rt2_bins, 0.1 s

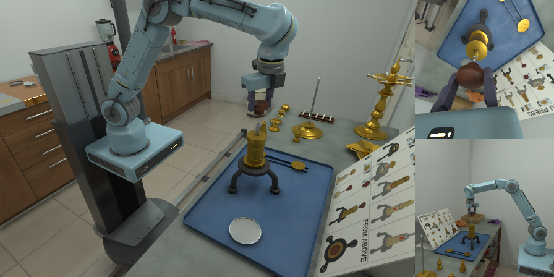R 600 85 295, 0 1 -100, 55 84 1, 46. Base. Camera 786 -509 552, -46 71 -52, 85 53 -3

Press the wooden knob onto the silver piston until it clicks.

0 128 128 128 128 128 128 127 128 128 128
